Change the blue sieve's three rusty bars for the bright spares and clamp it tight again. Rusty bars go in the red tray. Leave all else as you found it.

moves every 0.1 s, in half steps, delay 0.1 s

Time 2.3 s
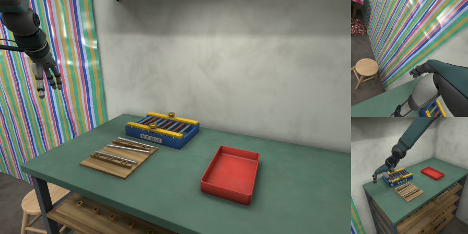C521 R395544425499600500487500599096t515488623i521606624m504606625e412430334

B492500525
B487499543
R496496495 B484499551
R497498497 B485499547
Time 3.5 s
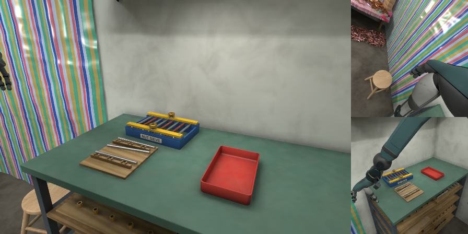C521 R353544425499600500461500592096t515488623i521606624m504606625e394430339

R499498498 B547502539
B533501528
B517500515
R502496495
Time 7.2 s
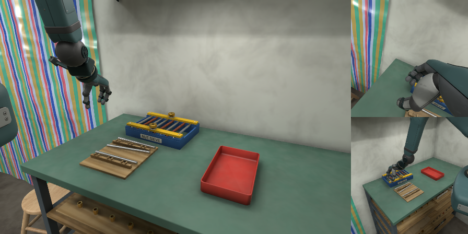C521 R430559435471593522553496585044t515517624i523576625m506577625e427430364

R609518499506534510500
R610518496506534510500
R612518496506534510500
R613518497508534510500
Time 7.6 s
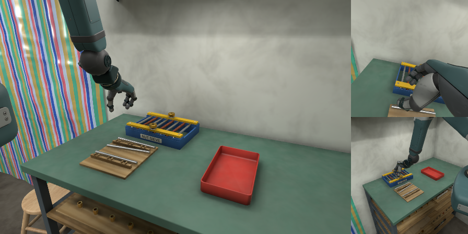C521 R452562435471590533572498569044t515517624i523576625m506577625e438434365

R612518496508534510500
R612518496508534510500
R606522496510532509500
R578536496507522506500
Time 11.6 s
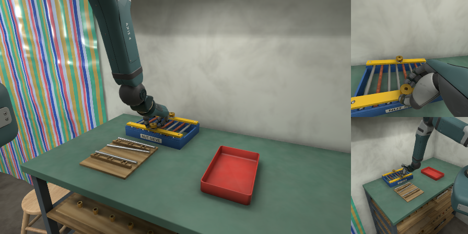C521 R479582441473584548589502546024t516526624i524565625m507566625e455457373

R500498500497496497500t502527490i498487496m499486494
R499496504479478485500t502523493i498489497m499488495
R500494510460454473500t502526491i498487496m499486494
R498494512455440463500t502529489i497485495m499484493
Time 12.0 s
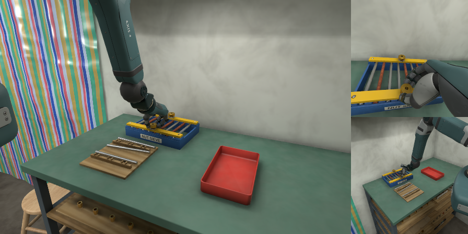C521 R478582442476592531580501559022t516528624i524564625m506565625e454455372

R497496510459434461500t502526491i498487496m499487495
R495498509466432459500t502529488i498486495m499485493
R493498505473430457500t502533486i498485494m499484492
R492500504480430455500
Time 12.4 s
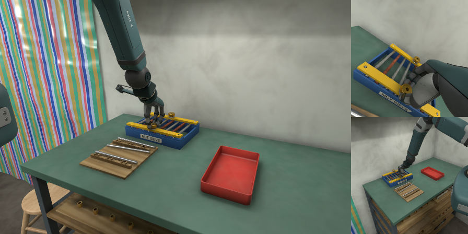C521 R478582442493600503550501587021t517528624i524564625m506564625e452454372

R493500502484430453500t501532487
R493500499491430448500
R493502499496432445500
R493504496504436441500
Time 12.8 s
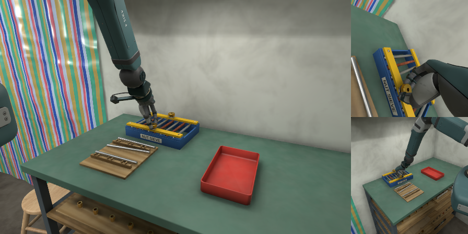C521 R477582442528596498502501600020t518529624i524563624m505564625e450453373

R494504495510442441500t499524491i498490497m500488495
R498504496508466462500t499509498i499497500m500496499
R503500500t500499500i500501500m500501500
R506500502499502502500t500497500i500503500m500503499
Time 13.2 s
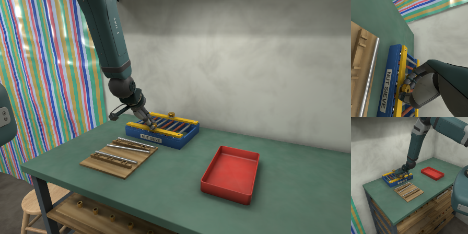C521 R477582441555582515471502596021t518528624i524563624m505565626e448455375

R506498502499506507500t500495500i500505500m500504499
R506498505501514514500t498483500i500519501m500517500
R506498508505520519500t497468499i501534500m501527500
R508498509505524522500t498475500i500525500m501523500
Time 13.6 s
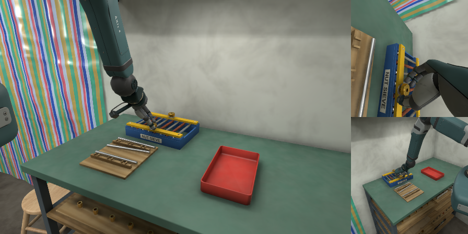C521 R478582442550586512477500597044t517517624i524576625m505576625e448454374

R508496509507526524500t498487500i499512500
R506496508507526524500
R506496508505526522500
R506496508505524522500t500501500
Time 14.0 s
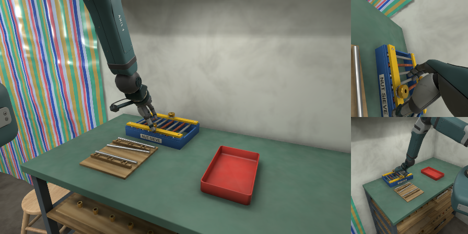C521 R478581444537593508495494600082t515498624i524595626m506594625e449454374

R506496508505524522500
R506498508505524522500
R508498506506526521500
R508498506506526521500
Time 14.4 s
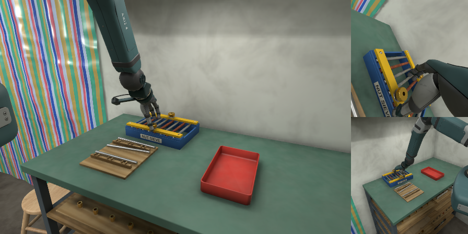C521 R479581445523597506514491599081t515499624i524595626m506594625e450455374

R508498506505526522500
R506498508505526522500
R506496508505524519500
R505498504504514511500
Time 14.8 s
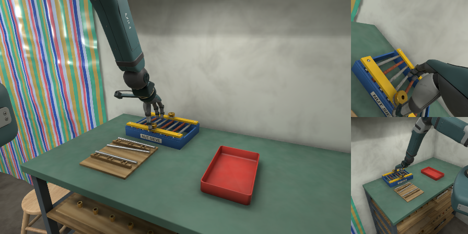C521 R480581447508599507534491594081t515499624i524595626m506594625e451455373

R502498501502506504500
R500500500
hold
R504500501
R521500507500500497500
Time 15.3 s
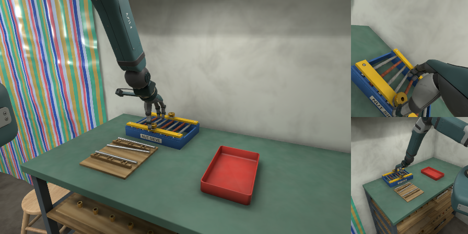C521 R480580447505600507538491592081t515499624i524595626m506594625e452455373

R535500514498500496500
R535500526
R523500538
R501498543502500501500t502505501
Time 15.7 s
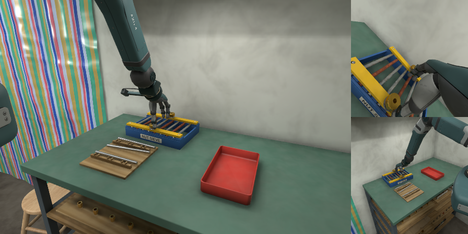C521 R486580450506600506538492592085t513495624i524595626m506594625e454458373

R481498539503500503500t505506501
R467500522503500505500t508506501
R457500501t513502501
R465502476t511497501
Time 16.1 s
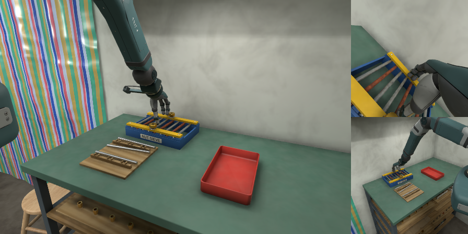C521 R483580457505600508537491592075t509504624i524595626m506594625e452461375

R478502461t507494500
R499500457t501494500
R518500463498502496500t498495499
R534500481t496497499
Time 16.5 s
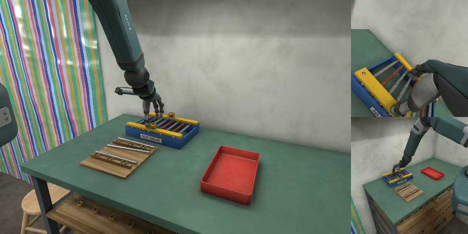C521 R478580451504600508538491592079t521500625i524595626m506594625e451457374

R541500500497500495500t495499500
R535500521t495502500
R523498538t495505501
R503498544502500501500t498508501
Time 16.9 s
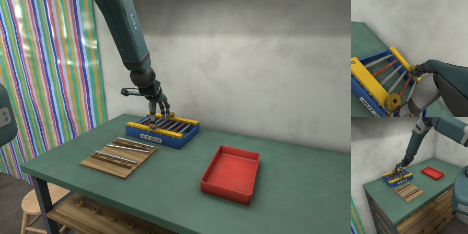C521 R485580450507600506538492592087t516492623i524595626m506594625e454458373

R483498540502500504500t502508502
R465500520503500505500t507507502
R457500501503500505500t511503501
R462502477t512498500
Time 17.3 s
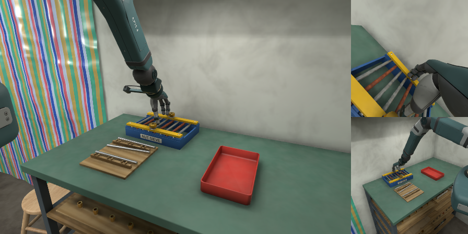C521 R484580457505600507537491592075t506504624i524595626m506594625e452460375

R479502462t508493499
R499502457500502500500t504490499
R518500463498502496500t500490499
R532500480t497492499
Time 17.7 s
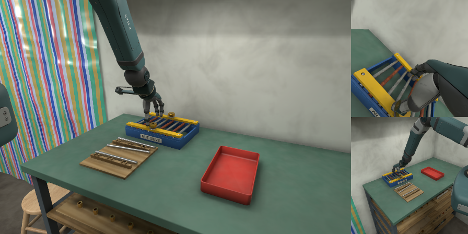C521 R479580451504600508538491592076t522503625i524595626m506594625e451457374

R540500499497500495500t495496500
R535500521t494500500
R523498538t493503501
R503498544502500501500t496507501
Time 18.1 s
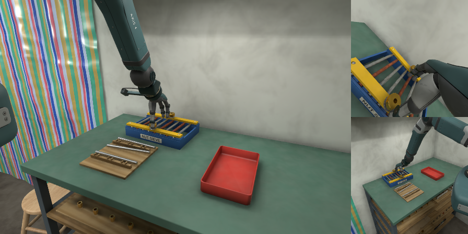C521 R485580450506600506538492592088t518491623i524595626m506594625e454457373

R483498540503500503500t501508502
R465500523503500505500t506508502
R458500504503500505500t512505502
R461502478t516499501
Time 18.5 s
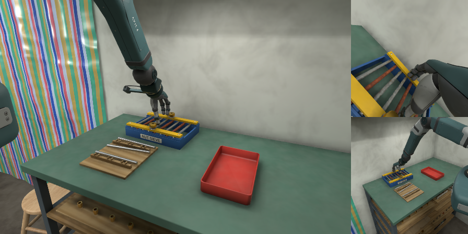C521 R484579457505600508537491592077t502503624i524595626m506594625e452460375

R476502460t512493500
R501502454500502500500t507491499
R521500463498502496500t502492499
R534500481t499495499
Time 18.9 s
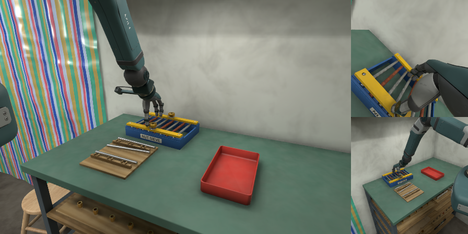C521 R478580451504600508538491592078t521501625i524595626m506594625e451456374

R540500499498500496500t496497499
R535500521t494500500
R528498536t493504501
R524498533500500497500t496507501
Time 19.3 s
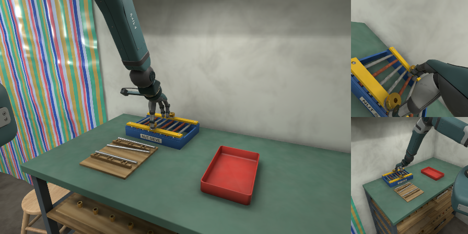C521 R486580450507600507538491592088t516491623i524595626m506594625e454458374

R520500514t501508501
R502500478t503507501
R483498455t501502500
R461498463500500503500
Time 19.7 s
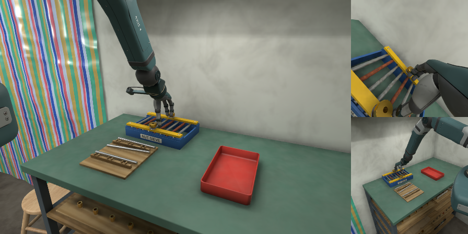C521 R489580452508600506538491592081t514499624i524595626m506594625e455459373

R449500486502500504500
R463502501502500504500
hold
R497500500
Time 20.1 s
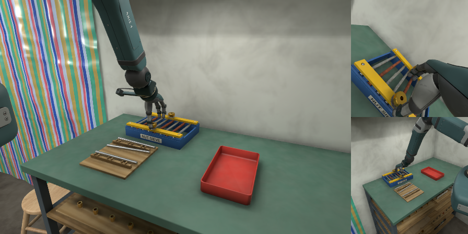C521 R480580447505600508538491592080t515499624i524595626m506594625e452455373

hold
hold
hold
R521498507498500499500
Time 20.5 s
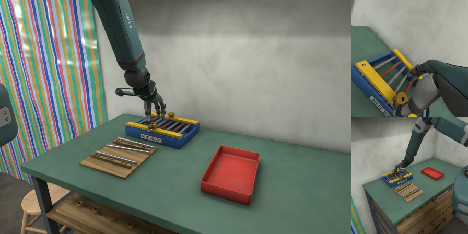C521 R480580447505600508538491592080t515499624i524595626m506594625e452455373

R537498515498500496500
R537500528
R525500539t501502501
R503498544502500501500
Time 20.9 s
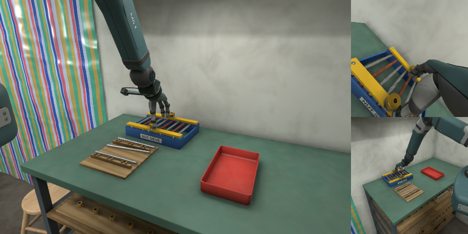C521 R485580450507600506538492592084t513496624i524595626m506594625e454457373

R484498538502500504500t506504501
R466500519503500505500t508504501
R459500500503500505500t513501501
R462502477t512496501
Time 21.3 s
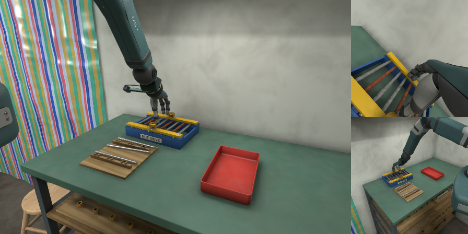C521 R483579457505600508537491592075t509504624i524595626m506594625e452460375

R478502461t507493500
R502500457500502500500t501494500
R519500464498502496500t497497499
R532502480t495499499
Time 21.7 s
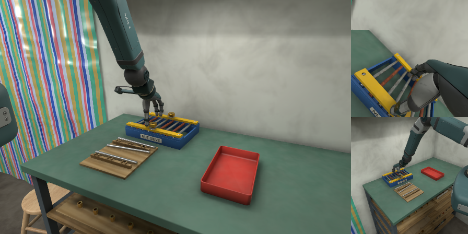C521 R479579450504600508538491592081t521498625i524595626m506594625e451455374

R540500499498500496500t494501499
R536498522t494503500
R528498536t495505501
R524498530500500497500t499506501
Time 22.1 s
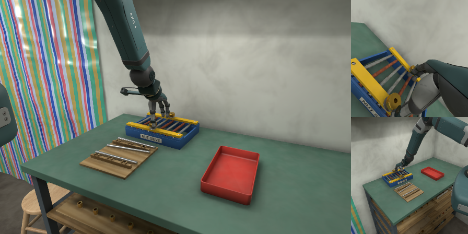C521 R485579450507600507538491592085t514495623i524595626m506594625e454457373

R520500511t503506501
R503500477t503503501
R483500455t503500500
R461500463500500503500t502498500
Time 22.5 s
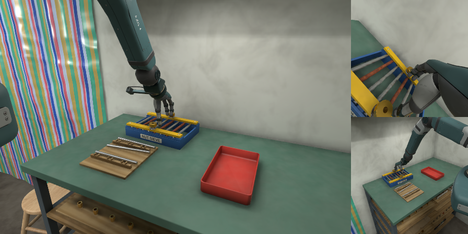C521 R489579452508599506538491592079t513501624i524595626m506594625e455458373

R449500486502500504500
R463500501502500504500
R484500500
hold
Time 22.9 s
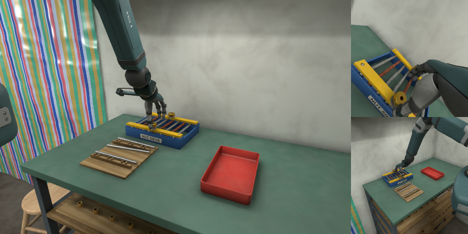C521 R481579447506600508538491592080t515499624i524595626m506594625e452454373

hold
R519500508498500499500
R537500515498500496500
R538500526
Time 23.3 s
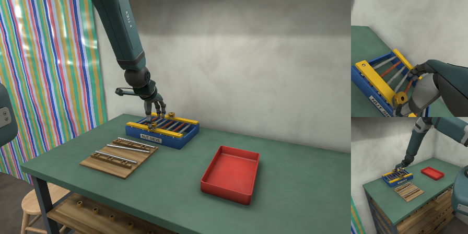C521 R481579448506600507538491592081t515499624i524595626m506594625e452455373

R523498538
R501498543502500501500t502504501
R481498542502500504500t505506501
R460500529502500507500t509506501
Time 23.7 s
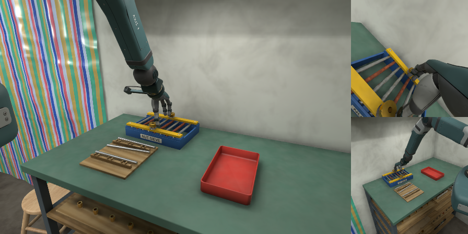C521 R486579454507600507538491592084t508496623i524595626m506594625e453459374

R447502514504500508500t514502501
R451502478t512497501
R470498452t502497500
R503500443500502497500t498497500
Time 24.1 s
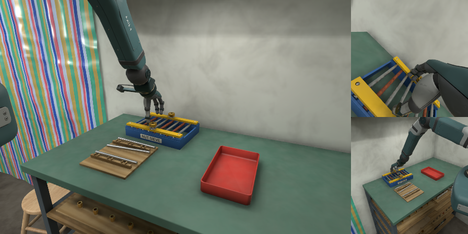C521 R477579457503600508537491592078t518501625i524595626m506594625e449458376

R528500453498502496500t496498500
R527502473498500496500
R513500490
hold
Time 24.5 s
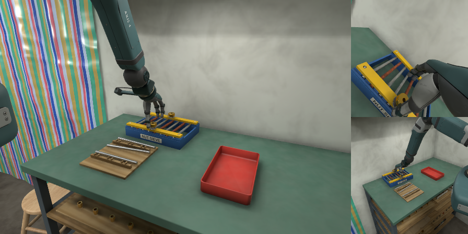C521 R480579447505600508538491592081t516499625i524595626m506594625e451454373

hold
R501500496504510508500t500504500i500495500m501494500
R501502493510522516500t500510500i500489500m501488500
R500502490512528520500t500510500m500488500
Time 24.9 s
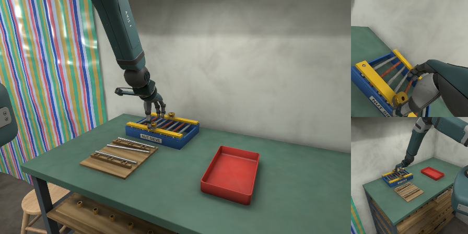C521 R480579447504600509540491591079t515499625i524594626m506593625e452454373

R500502490512528520500t500509499i500490499m500488500
R500502490513526519500t500509500i500489500m500495500
R500504490515526520500t500510500i500495500m500495500
R500504490513526521500t500504500i500495500m500496500
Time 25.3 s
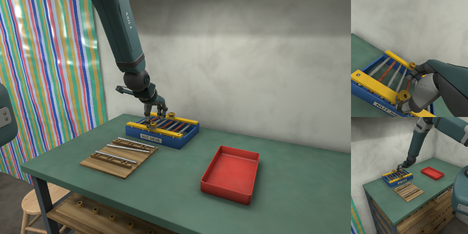C521 R480580445492598518558490581054t515511624i524580625m506579625e453454372

R500502490513526521500t500501500i500501500m500498500
R500502490513526521500t500504499i500498499m500497499
R499504489513526521500t501513498i500492499m500492498
R499504489515526520500t501514498
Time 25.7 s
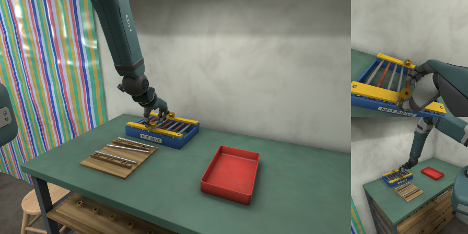C521 R479580444482594530574493567046t515515625i524577625m506576625e454454372

R499504489515524520500t500501500i500500501m500500501
R500502490515524520500t499496501i500504501m500505502
R500502490512524520500i500497501m500498502
R499502492507516514500t499498500i500495500
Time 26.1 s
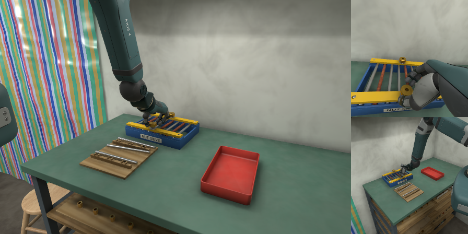C521 R479580442476587543585498552036t516521624i524573625m506573625e454455372

R500502497i500494500
Ri500494500m500494500
Ri500494500m500494500
Ri500494500m500494500
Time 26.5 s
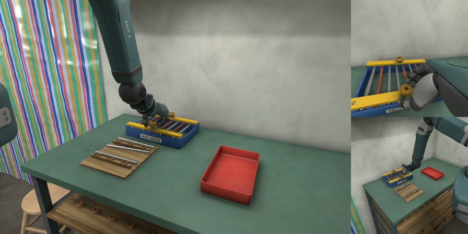C521 R479581441473584548589502546033t515519624i524567626m506567626e455456372

Rt500502500i500498499m500498499
Rt501507500i499497499m500497498
R496500499500500500500t501512499i499495498m500495497
Rt501513498i499493498m500493497
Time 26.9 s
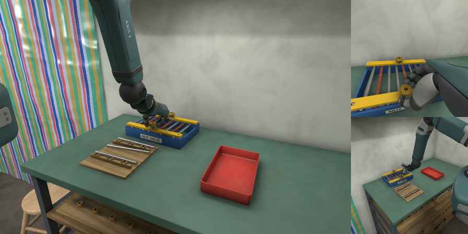C521 R479581441473584548589502546026t515523624i524564626m507565626e455456372

hold
R498500499t501512497i499490497m499490496
R498498499497496497500
R497496503480478486500m499490497
R496496507464458475500
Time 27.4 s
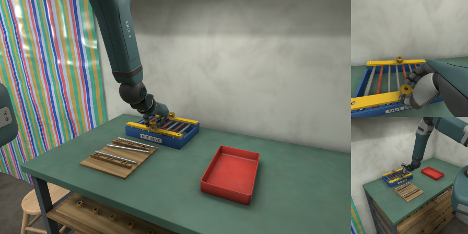C521 R479581441474585546588501548023t516526624i524564625m506564625e455456372

R495494509457444467500m500491497
R494496508460438464500
R492498506467436462500
R491498505472436461500
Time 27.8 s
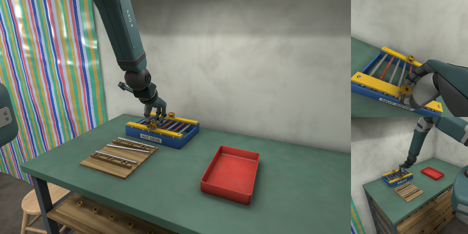C521 R479581442485598511563501578022t516526624i524563625m506563626e453453372

R490498502479436459500
R489498501483436458500
R490500500487436456500
R490500497492440457500
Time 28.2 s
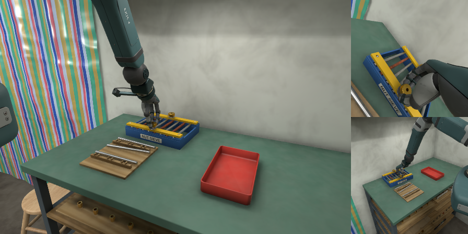C521 R478581442512599496523501597022t516526624i524563625m506563626e451453373

R493496496496462471500
R497492497t499511497i498492498
hold
R500492497500500500500
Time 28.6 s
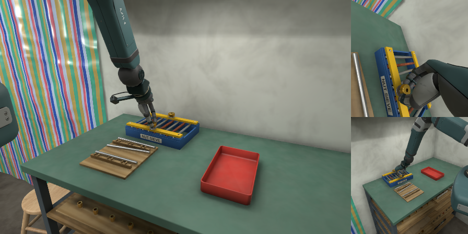C521 R478580442529596498501502600022t516526624i524563625m506563626e449452373

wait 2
Rt499508498i499494498m500493497
Rt500503499i500498499m500498499
Rt500499500i500501500m500501500
Rt500497500i500503500m500503500
Rt500495500i500505500m500505500
